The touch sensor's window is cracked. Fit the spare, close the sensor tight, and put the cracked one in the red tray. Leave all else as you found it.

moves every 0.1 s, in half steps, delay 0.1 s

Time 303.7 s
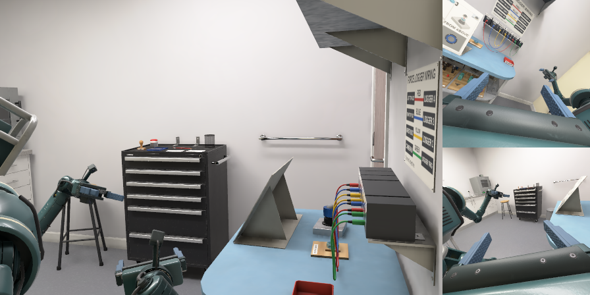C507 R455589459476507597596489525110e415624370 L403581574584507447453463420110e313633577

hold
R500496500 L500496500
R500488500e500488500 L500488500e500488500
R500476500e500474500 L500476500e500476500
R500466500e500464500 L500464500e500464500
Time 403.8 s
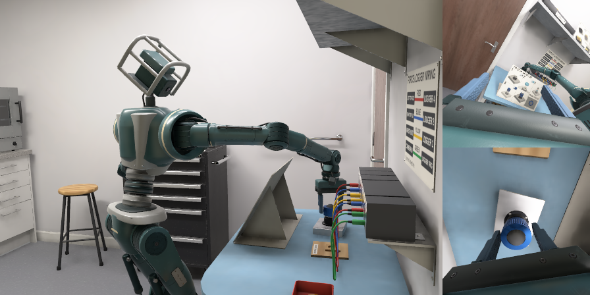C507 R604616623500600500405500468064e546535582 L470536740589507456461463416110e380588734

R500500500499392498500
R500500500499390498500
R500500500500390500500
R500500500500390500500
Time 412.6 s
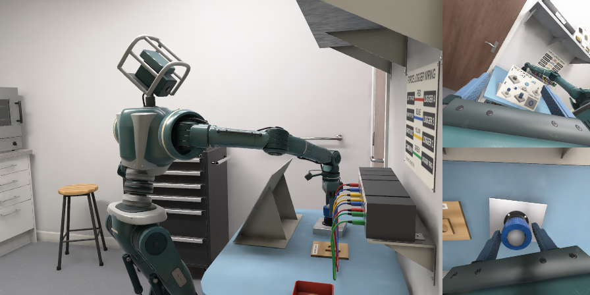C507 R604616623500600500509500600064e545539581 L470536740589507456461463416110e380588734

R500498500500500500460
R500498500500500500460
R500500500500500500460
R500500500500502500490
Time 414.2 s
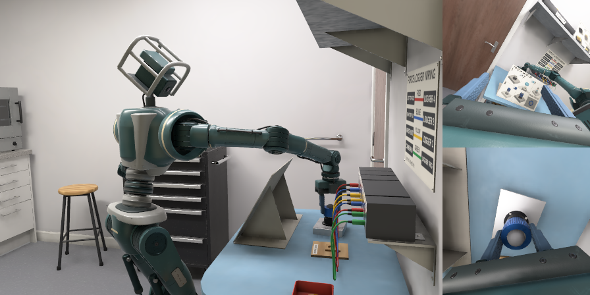C507 R604616623500600500597500477053e546538582 L470536740589507456461463416110e380588734

R500500500502610499500
R500502500502610499500
R500502500502608499500
R500502500502610499500e500492500
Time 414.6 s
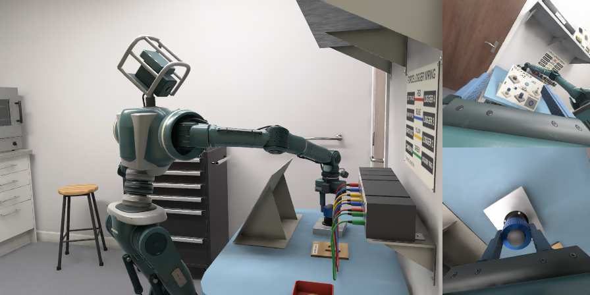C507 R604616623500600500560500420053e546538581 L470536740589507456461463416110e380588734

R500502500501610502500
R500502500501610502500
R500502500502610499500
R500502500502610499500
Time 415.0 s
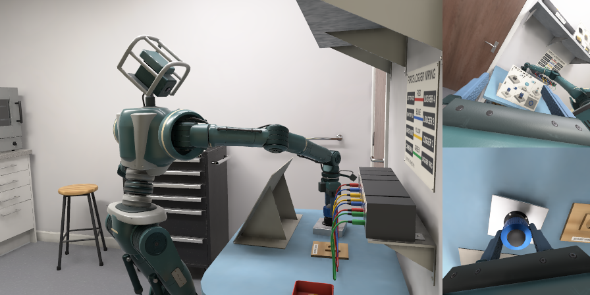C507 R604617623500600500474500403053e546537582 L470536740589507456461463416110e380588734

R500502500502610499500
R500502500502612499500
R500502500502608499500e500494500
R500502500502608499500
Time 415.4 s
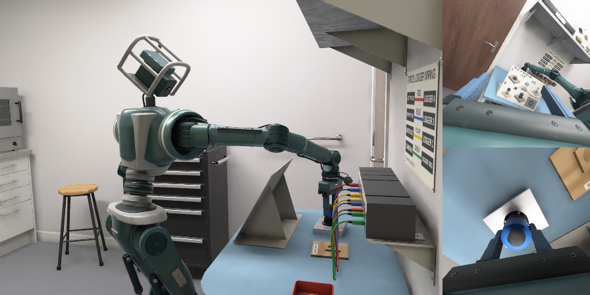C507 R604617623500600499418500443053e546536583 L470536740589507456461463416110e380588734

R500502500502610499500
R500502500502612499500
R500500500502588499500
R500500500502548499500
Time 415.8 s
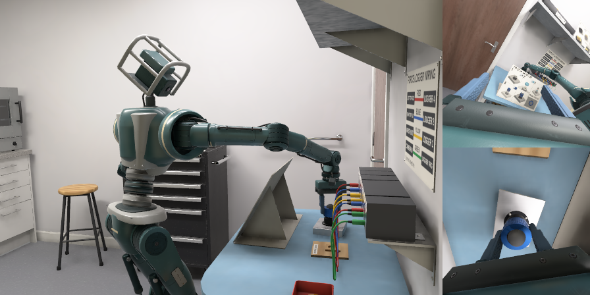C507 R604617623500600500401500516054e546536583 L470536740589507456461463416110e380588734

hold
hold
R500500500500532500500
R500500500500556500500
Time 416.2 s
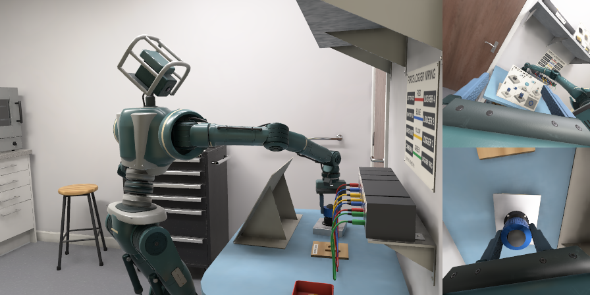C507 R604617622500600500405500531054e546536582 L470536740589507456461463416110e380588734

R500500500500546500500e502494506
hold
hold
hold
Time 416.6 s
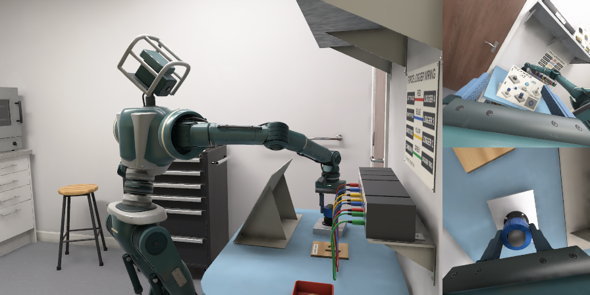C507 R604617622500600500410500543053e546535583 L470536740589507456461463416110e380588734

R500500500500510500500
R500500500500516500500
R500500500500512500500
R500500500500506500500
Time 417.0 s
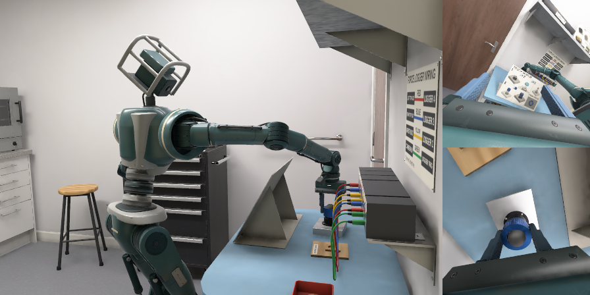C507 R604617622500600500413500549052e546535583 L470536740589507456461463416110e380588734

hold
hold
R500500500500502500516
hold
hold
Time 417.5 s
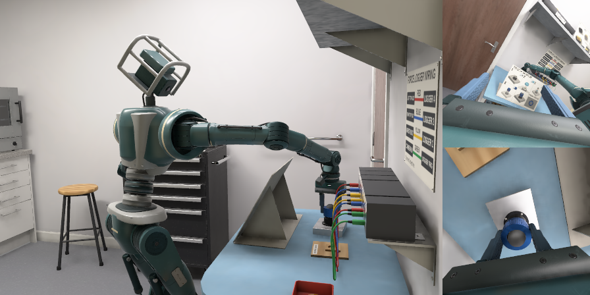C507 R604617622500600500413500550064e546535583 L470536740589507456461463416110e380588734

hold
R500492500
R500478500
R502456499501500497517
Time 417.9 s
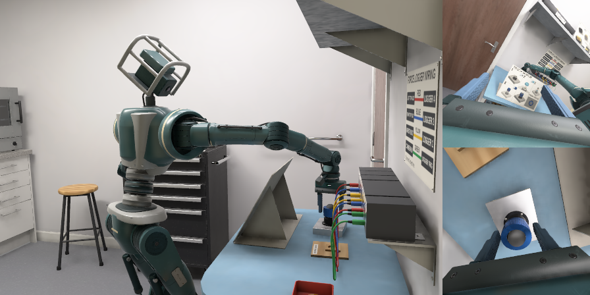C507 R604616623500600500414500550068e546534582 L470536740589507456461463416110e380588734

R502436499500500496500
R501420502502498495500
R501408502502500495500
R503406501501500493500
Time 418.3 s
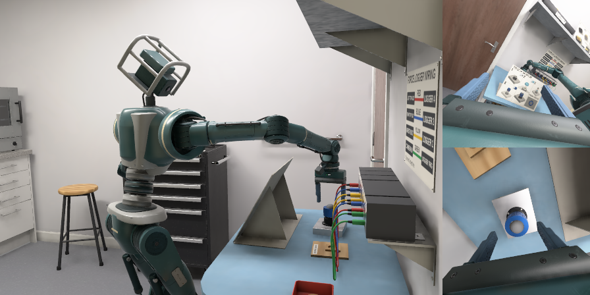C507 R604601623503600501413502550085e545526577 L470536740589507456461463416110e380588734

R502414499501500493500
R502428499500500494500
R501448502500500496500
R501470502500500496500
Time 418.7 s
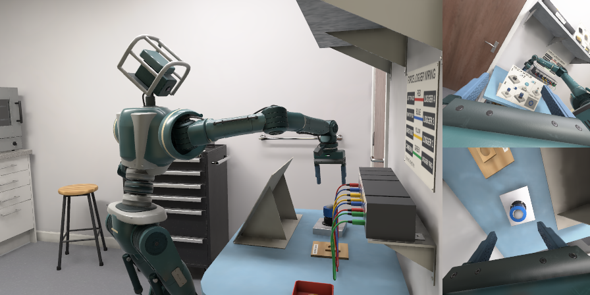C507 R604583623509600502414507550085e543519573 L470536740589507456461463416110e380588734

R502488499501500497500
hold
hold
hold
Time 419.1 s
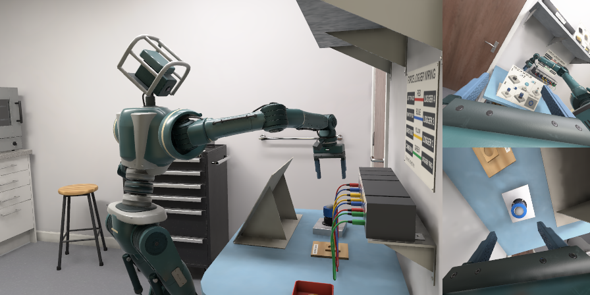C507 R605582623510599502414507550085e543519572 L470536740589507456461463416110e380588734

hold
hold
hold
hold
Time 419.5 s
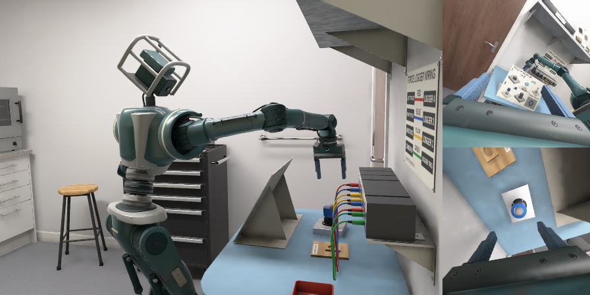C507 R605582623510599502414507550085e543519572 L470536740589507456461463416110e380588734

hold
hold
hold
hold
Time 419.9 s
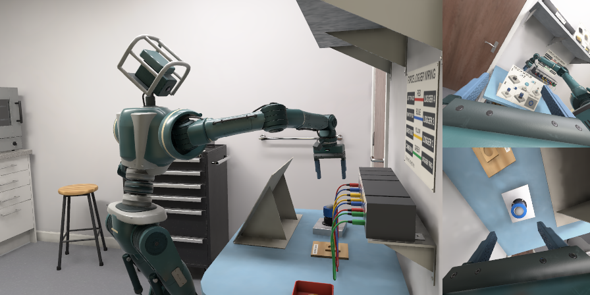C507 R605582623510599502414507550085e543519572 L470536740589507456461463416110e380588734

done
